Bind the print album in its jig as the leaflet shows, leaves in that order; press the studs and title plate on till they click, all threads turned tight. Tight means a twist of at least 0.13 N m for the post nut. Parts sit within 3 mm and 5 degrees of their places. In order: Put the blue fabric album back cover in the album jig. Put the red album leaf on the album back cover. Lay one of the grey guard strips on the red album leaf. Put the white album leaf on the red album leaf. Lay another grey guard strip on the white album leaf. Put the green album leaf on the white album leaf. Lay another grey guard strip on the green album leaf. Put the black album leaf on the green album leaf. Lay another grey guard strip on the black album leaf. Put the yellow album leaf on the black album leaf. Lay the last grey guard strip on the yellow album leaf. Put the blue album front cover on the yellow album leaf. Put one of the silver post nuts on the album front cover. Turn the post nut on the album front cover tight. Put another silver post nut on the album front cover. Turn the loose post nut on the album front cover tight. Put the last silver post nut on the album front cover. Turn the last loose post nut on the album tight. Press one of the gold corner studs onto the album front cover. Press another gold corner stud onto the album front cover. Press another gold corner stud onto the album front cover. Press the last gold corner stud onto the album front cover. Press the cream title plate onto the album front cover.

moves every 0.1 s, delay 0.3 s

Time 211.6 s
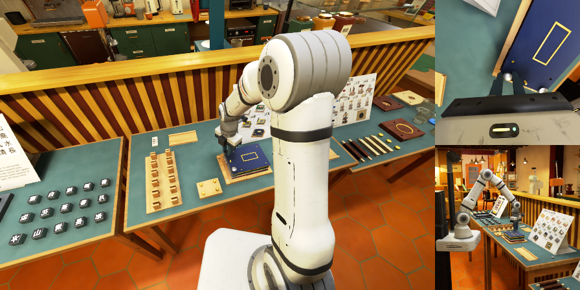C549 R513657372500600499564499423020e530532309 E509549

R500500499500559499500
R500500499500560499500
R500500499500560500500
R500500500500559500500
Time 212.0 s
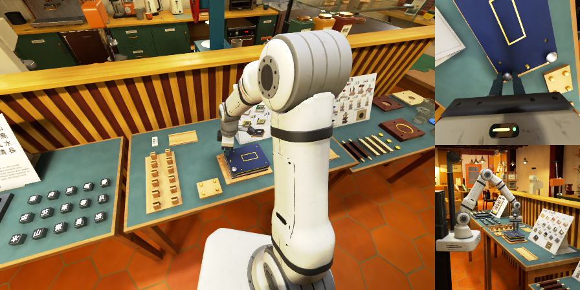C549 R513657372500600499480499402020e531532309 E509549

R500500500500559500500
R500500500500559500500
R500500499500559500500
R500500499500559500500
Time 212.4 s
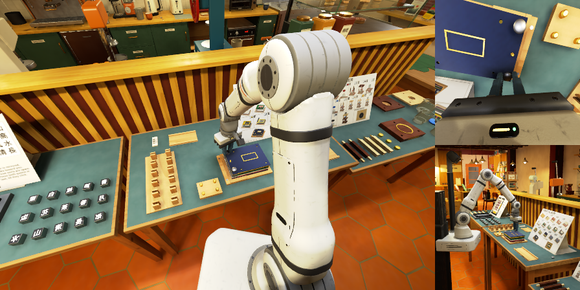C549 R513657372500600499411500455020e530532309 E509549

R500500500500559500500
R500500500500559500500
R500500500500559500500
R500500500500559500500
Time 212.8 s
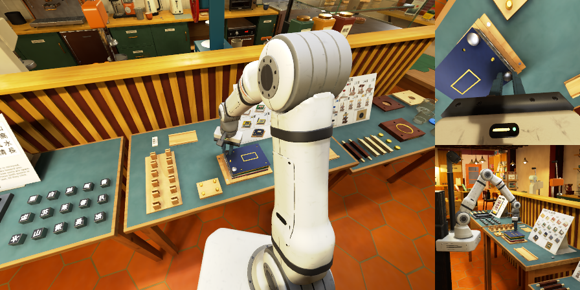C549 R513657372500600499409501542020e530532309 E509549

R500500500500559499500
R500500500500560499500
R500500500500560500500
R500500500500559500500
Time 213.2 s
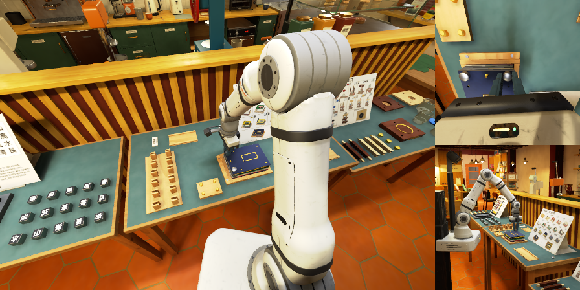C549 R513657372500600499476501597020e531532309 E509549

R500500500500559500500
R500500500500555500500
R500500500500534500500
R500500500500512500500
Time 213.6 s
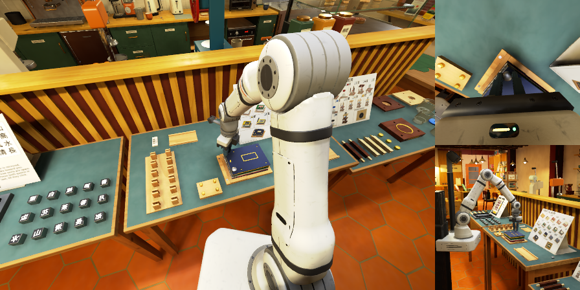C549 R513657372500600499561501579020e530532310 E509549

hold
hold
hold
hold
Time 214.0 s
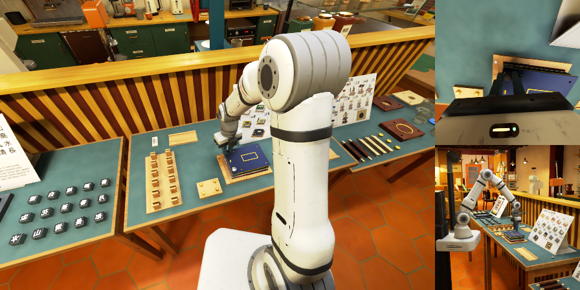C549 R513657372500600499588500548020e530532310 E509549

hold
R500501500
hold
hold
R500501500500500500510
R500501500500500500506
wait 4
R500499500500487500500
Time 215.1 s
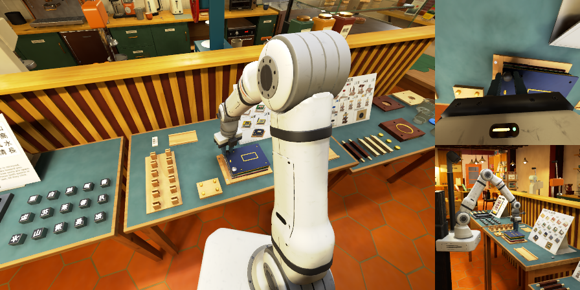C549 R513658372500600499588500548026e530532310 E509549

R500499500500464500500
R500500500500447500500
R500500499500442500500
R500500499500442500500
R500499500500442500500
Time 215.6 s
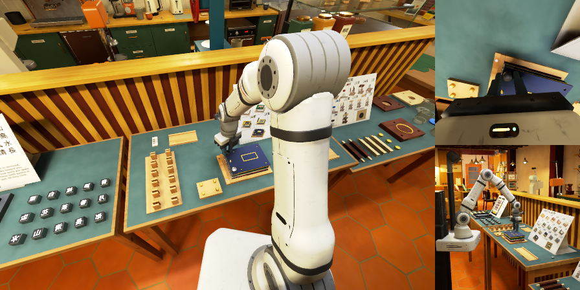C549 R513658372500600499573501568026e530532310 E509549

R500499500500442500500
R500500500500442501500
R500500500500442500500
R500500500500442500500
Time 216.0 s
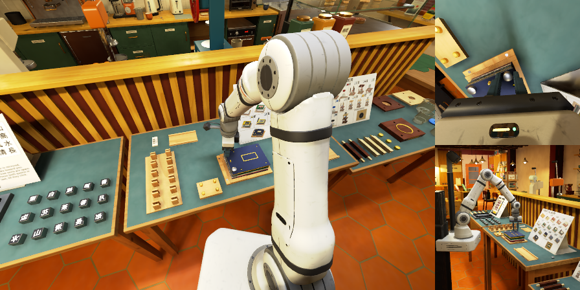C549 R513658372501600499494501600026e530532309 E509549

R500499500499442500500
R500499500499442500500
R500500500500441500500
R500500500500441500500
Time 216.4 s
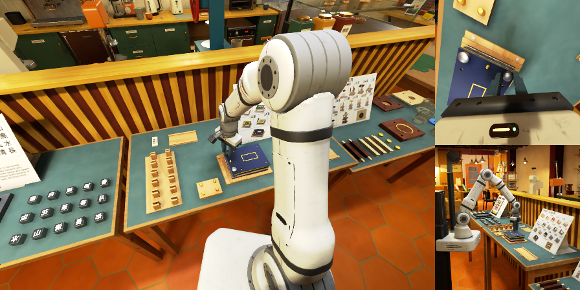C549 R513658372500600499419501559026e530532309 E509549

R500500500500442500500
R500500500500442500500
R500500499500442500500
R500500499500442500500
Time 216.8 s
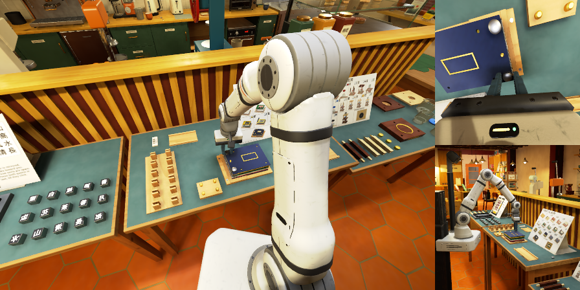C549 R513657372500600499403500475026e530532309 E509549

R500500500500442500500
R500500500500442500500
R500499500500442500500
R500499500500442500500
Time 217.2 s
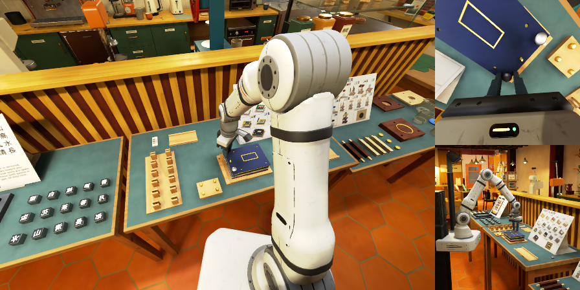C549 R513657371500600499458499409026e530532309 E509549

R500500500500455500474
R500500500500478500500
hold
hold
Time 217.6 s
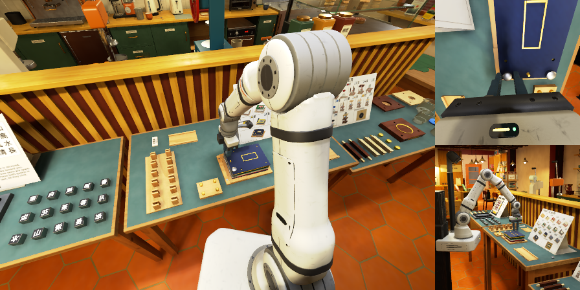C549 R513657372500600499543499410026e530532309 E509549

R500500500500514500500
R500500500500537500500
R500500500500553500500
R501500500500558500500
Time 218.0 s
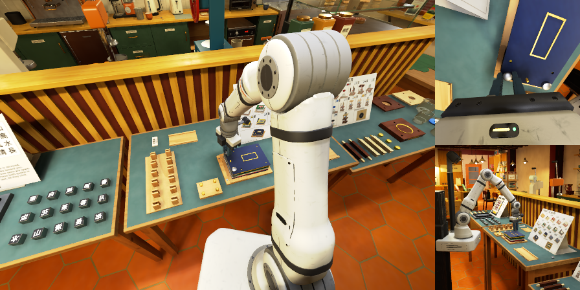C549 R513657372500600499560499420020e530532309 E509549

R501500500500559500500
R500500499500559500500
R500500499500559500500
R500500499500559500500
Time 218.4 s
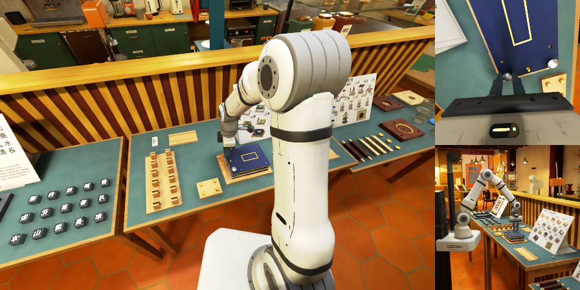C549 R513657372500600499494499400020e530532309 E509549

R500500499500559500500
R500500499500559500500
R500500499500559500500
R500500499500559500500
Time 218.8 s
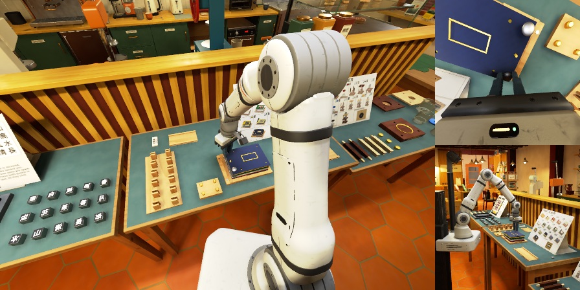C549 R513658372500600499419500442020e530532309 E509549

R500500499500559500500
R500500499500559500500
R500500499500559500500
R500500500500560500500
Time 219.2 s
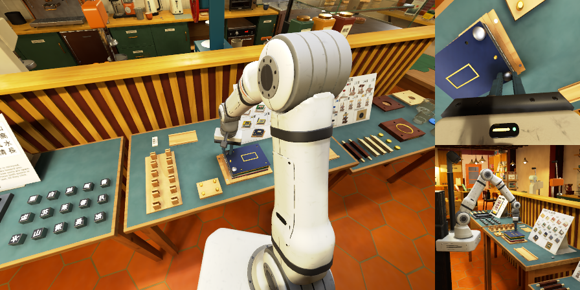C549 R513658372500600499404500527020e530532309 E509549

R501500500500559500500
R501500500500559500500
R501500500500546500500
R501500500500523500500
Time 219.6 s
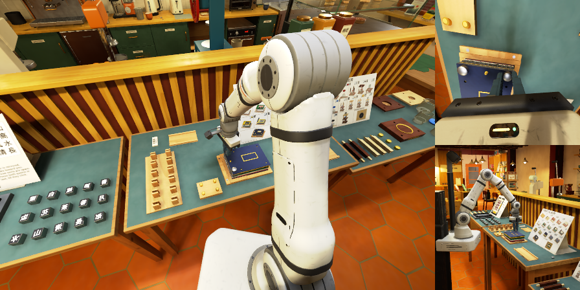C549 R513658372500600499460501592019e530532309 E509549

hold
R500500499
hold
R500500499500501500515
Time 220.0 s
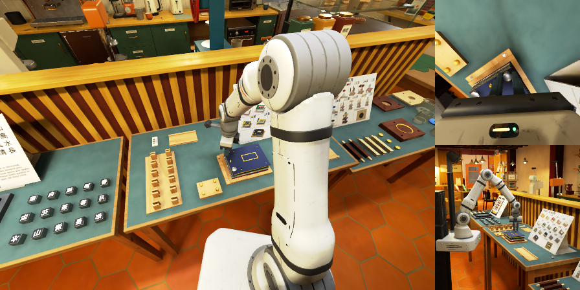C549 R513658372500600499522501598019e530532309 E509549

hold
hold
hold
hold
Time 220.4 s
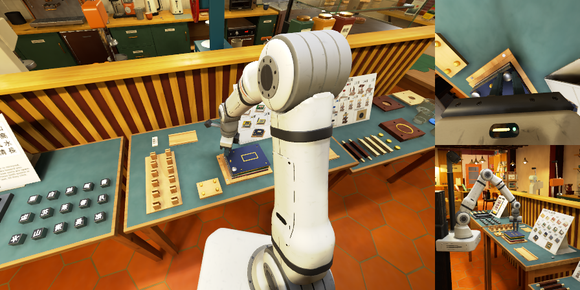C549 R513658372500600499523501597023e530532309 E509549

hold
R500493500
R500481500
R508476503500497500500
R523480509500491500500
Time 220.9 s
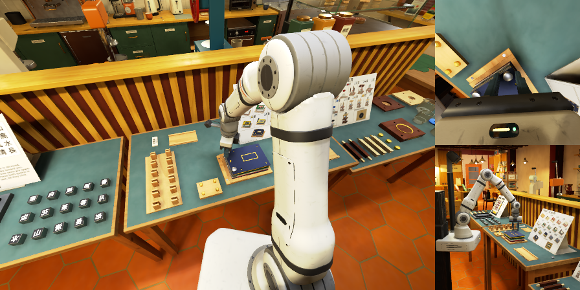C549 R513657371500600499523501597034e530532309 E509549

R540489516500485500500
R554497520500481500500
R561502522500478500500
R563504523500477499500
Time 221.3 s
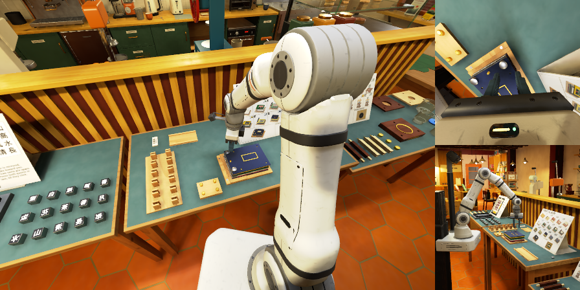C549 R520649374500600499514501599034e534530305 E509549

R563504523500477499500
R563504524500476499500
R563504524500476500500
R563505523500477500500
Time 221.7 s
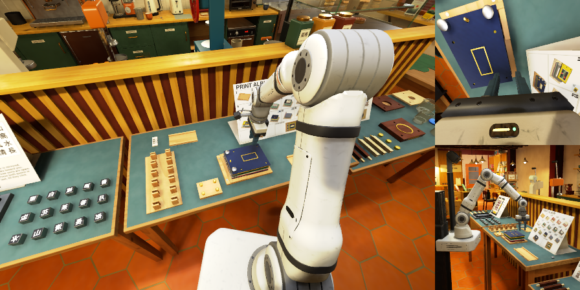C549 R546650384500600499481501598034e544532311 E509549

R563504523500477499500
R563504524500477499500
R563504524500477499500
R563504523501477499500
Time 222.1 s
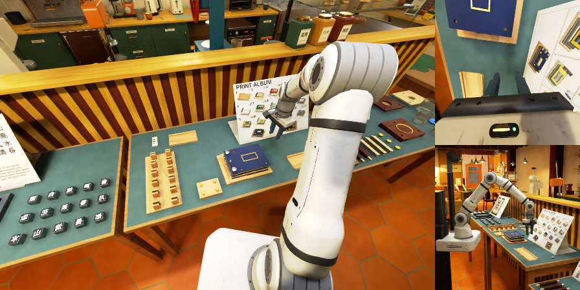C549 R574651394499600499448501586034e556538319 E509549

R563504523501476500500
R563504523500476500500
R563505524500477499500
R563504524501477499500
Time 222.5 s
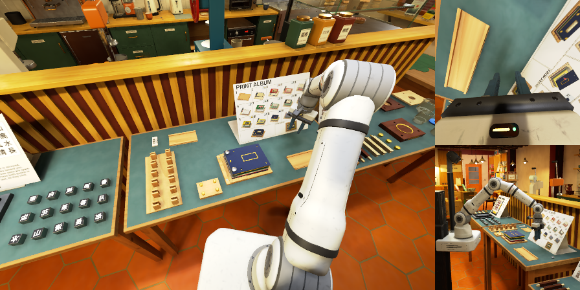C549 R601653404499600499422500562034e570549328 E509549

R558505522501478499500
R550507519500480500500
R538511515500484500500
R523517509501492499500
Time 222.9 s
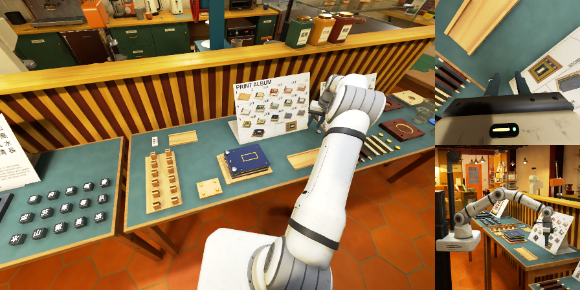C549 R629655415499600499405500531034e585567336 E509549

R510517505501497499500
R503509502
hold
hold
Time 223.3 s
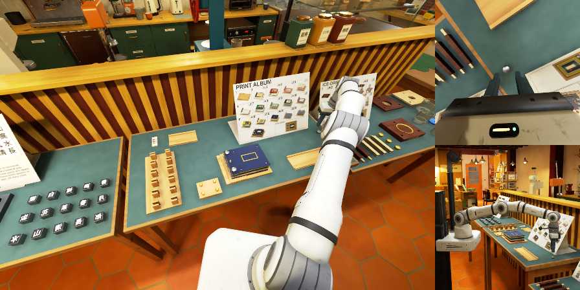C549 R643661420499600499401499513034e595590341 E509549

hold
hold
R500510500
R500520500500501500500
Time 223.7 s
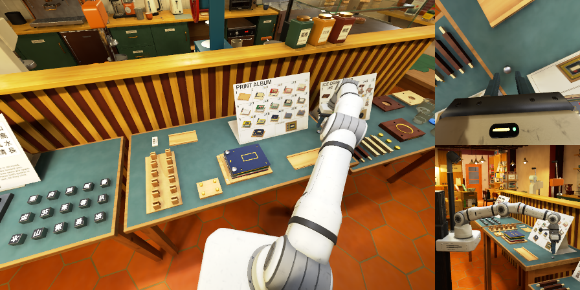C549 R644662420500600499401500512034e595593342 E509549

R500524500
R500520500
R500511500
R500503500
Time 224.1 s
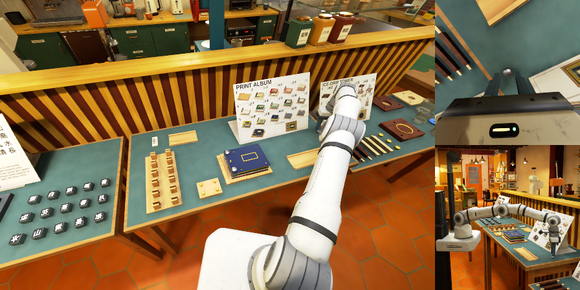C549 R644668420500600499401500513034e595595342 E509549

hold
R500500499500500500466
hold
hold
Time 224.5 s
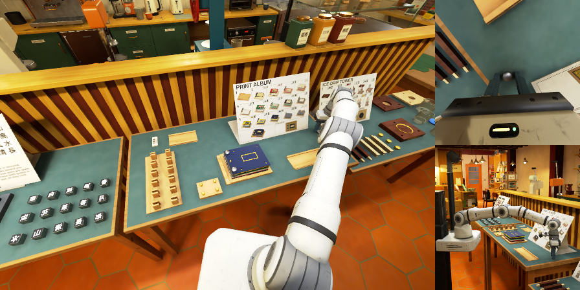C549 R644672420500600499401500513034e596597343 E509549

hold
hold
hold
hold
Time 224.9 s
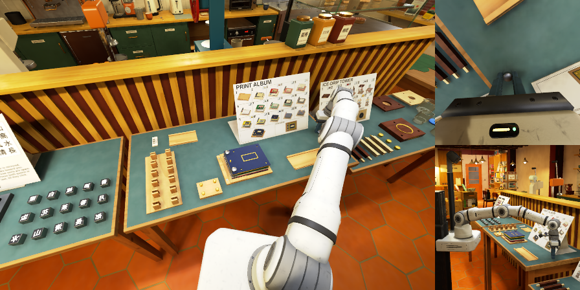C549 R644672420499600499401500513020e596597343 E509549

hold
R500490500
R498479499500498500500
R489471495500492500500
R477471490500484500500
R463478483500473500500
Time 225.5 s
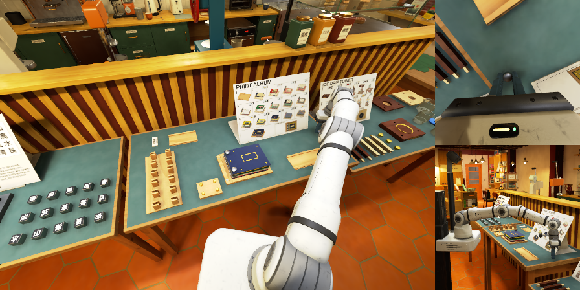C549 R644671420499600499401500513019e596596342 E509549

R451487477500464500500
R446491474499460500500
R444491473499459500500
R445492473499459501500
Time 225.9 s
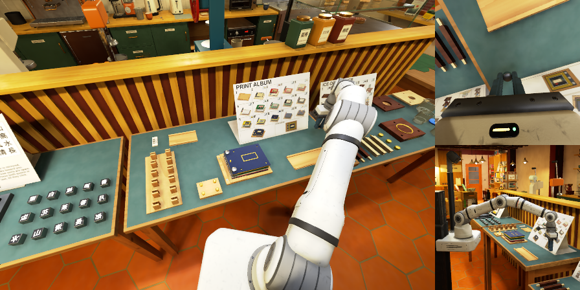C549 R634660416500600500401500488019e590576338 E509549

R445492473499459501500
R445493474499459500500
R445492474499460500500
R446492474499460501500
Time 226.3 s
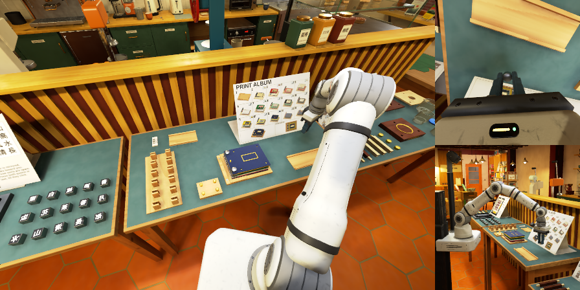C549 R610656405500600500426500433019e576554330 E509549

R446492474500459501500
R446492474500459501500
R445492474499459500500
R446492475499460500500
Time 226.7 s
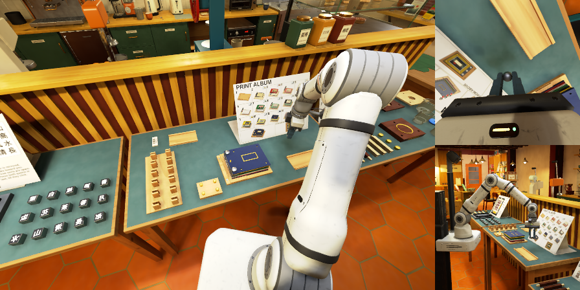C549 R586653393500600499478499402019e563541321 E509549

R446492475499460501500
R446492475500459501500
R446492475500459501500
R446492475499460501500
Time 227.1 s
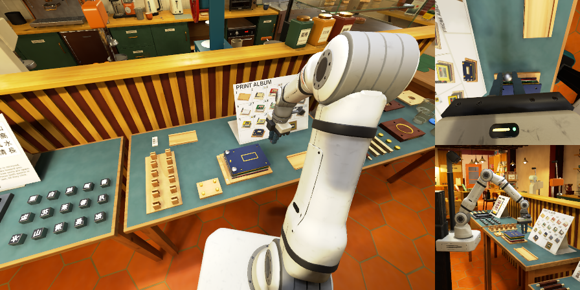C549 R563649382501600499539499408019e552532311 E509549

R447493475499460500500
R452495478500459500500
R458497481500461501500
R466506485499473501500
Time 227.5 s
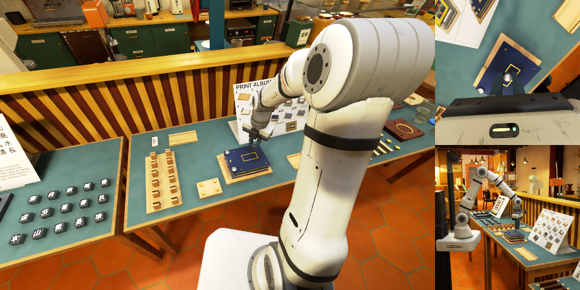C549 R539646371501600499586499448019e542527301 E509549

R473515488499486501500
R484520494
R495519498
R500512500
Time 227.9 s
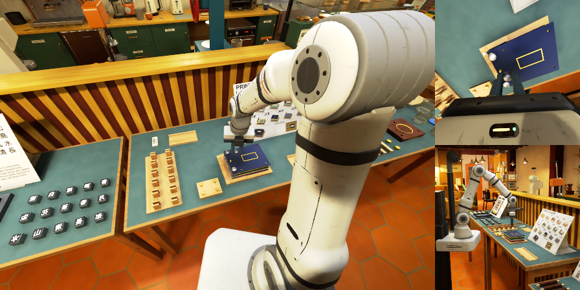C549 R521646362501600499600499500019e536525295 E509549

hold
R500500500
hold
hold
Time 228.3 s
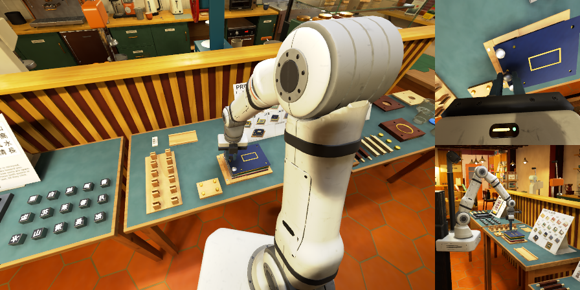C549 R517653360500600499600500504019e533527299 E509549

R500502500
R500504500
R500506500500499500500
R500505500
R500505500
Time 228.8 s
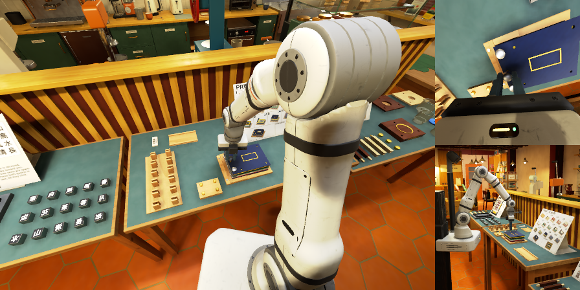C549 R517653360500600499600500504019e533527300 E509549

R500505500
R500503500
hold
hold
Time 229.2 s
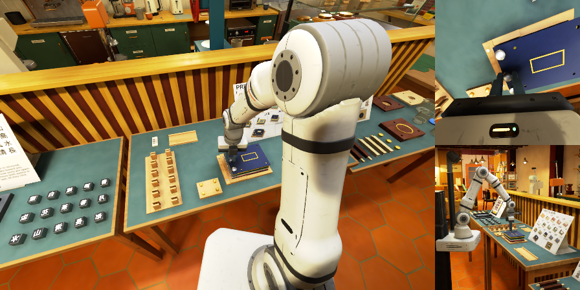C549 R517656360500600499600500505019e533528301 E509549

R500501500
R500502500500504500500
R500502500500525500500
R500502500500548500500
R500502500500558500500
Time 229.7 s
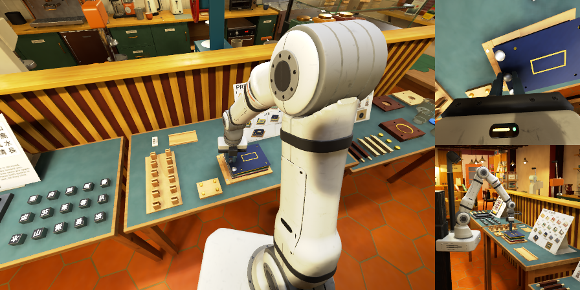C549 R517657360500600499600500505019e533528302 E509549

R500502500500559499500
R500502500500559499500
R500502500500560500500
R500502500500560500500
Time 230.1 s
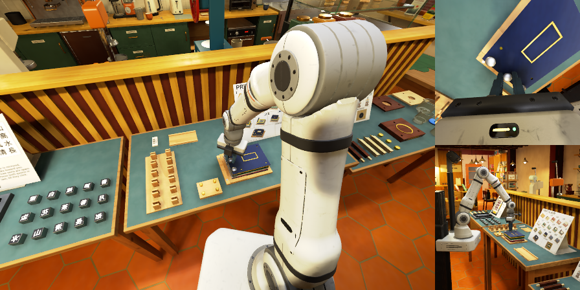C549 R517657360500600499586500448019e533528302 E509549

R500502500500560500500
R500502500500560500500
R500502500500560500500
R500502500500560500500
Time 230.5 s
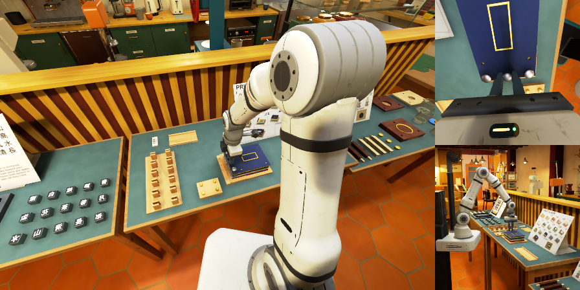C549 R517657360500600499513499401019e532528302 E509549

R500502500500560500500
R500502500500560500500
R500502500500560500500
R500502500500560500500
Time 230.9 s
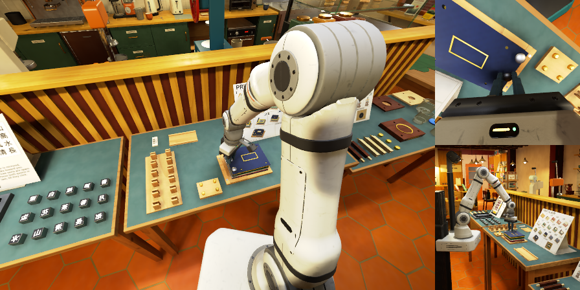C549 R517657360500600499431499428019e533528302 E509549

R500502500500560500500
R500502500500560500500
R500502500500560500500
R500502500500560500500
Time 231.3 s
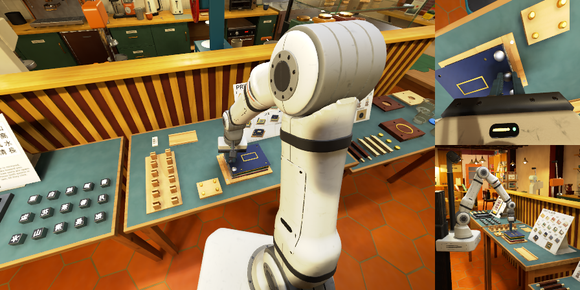C549 R517657360500600499400500509019e533528302 E509549

R500502500500560500500
R500502500500560500500
R500502500500560499500
R500502500500560499500
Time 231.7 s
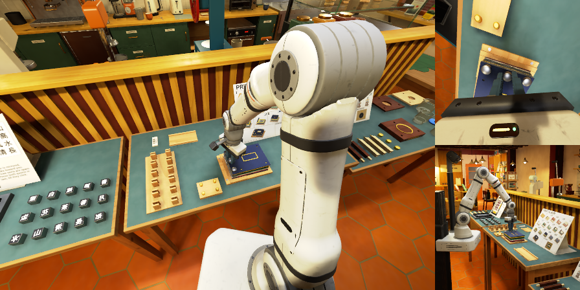C549 R516657360500600499445501584019e533528302 E509549

R500502500500559500500
R500502500500559500500
R500502500500556500500
R500502500500535500500
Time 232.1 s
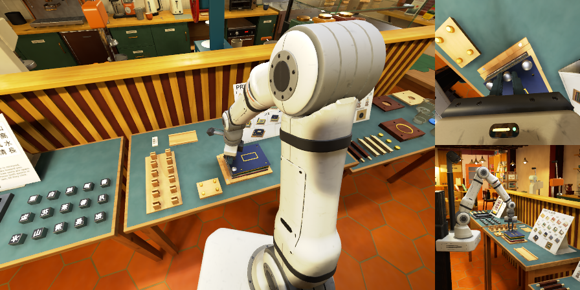C549 R517657360501600499531501595019e532528302 E509549

R500502500500513500500
hold
hold
R500502500500500500510
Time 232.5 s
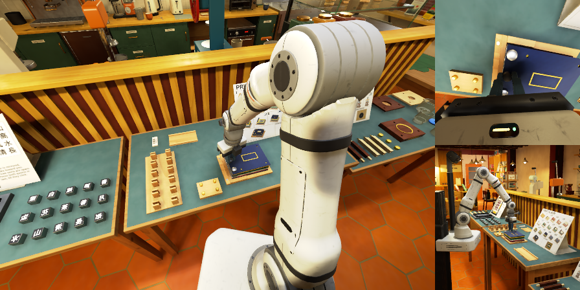C549 R517657360500600499587500550019e532528302 E509549

R500502500500500500507
hold
hold
R500500500500496500500
R500499499500476500500
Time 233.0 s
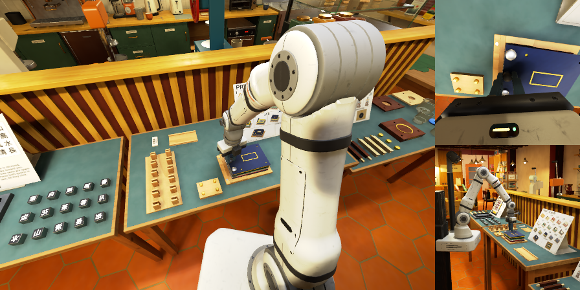C549 R517657360500600499588500548020e532528302 E509549

R500499500500453500500
R500499500500443500500
R500500500500441500500
R500500500500441500500
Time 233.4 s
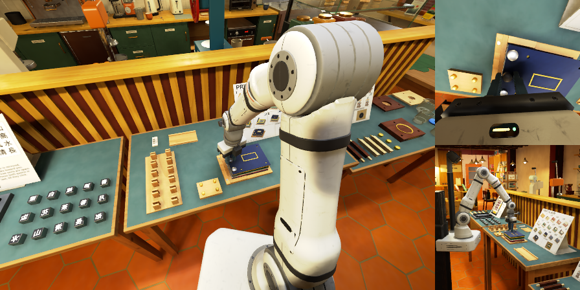C549 R517658360501600499579500561026e532528302 E509549

R500500500500441500500
R500500500500441500500
R500500500500441500500
R500500500499441500500
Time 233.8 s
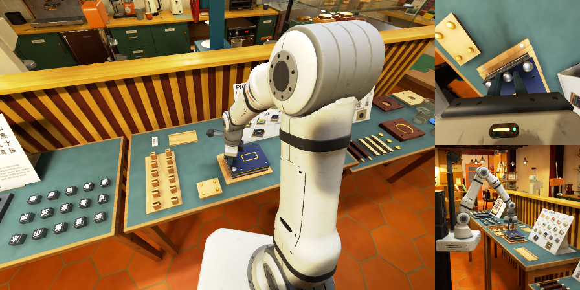C549 R517657360501600499504501600026e532528302 E509549

R500500500499441500500
R500500500500441500500
R500499499500440500500
R500499499500440500500
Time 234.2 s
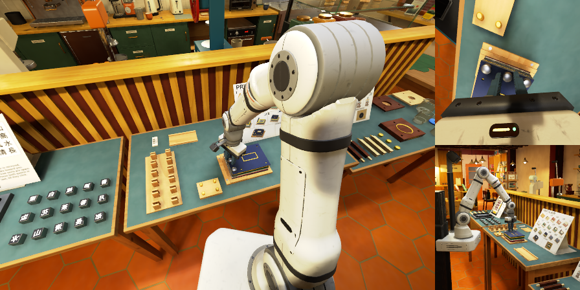C549 R516657360501600499424501565026e532528302 E509549

R500500500500441500500
R501500500500441500500
R501500500500441500500
R500500500500441500500
